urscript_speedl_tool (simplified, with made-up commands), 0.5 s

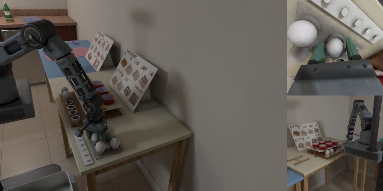R -185 667 752, 1 100 0, -94 0 33, 55. Base. Camera 705, 3 49 87, 100 -6 0

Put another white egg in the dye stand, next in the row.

speedl(in_tool([0.000, 0.000, 0.000, -0.02, 0.00, 0.00]), a=5)
rq_move(153)
set_base([0.000, 0.000, 0.000])
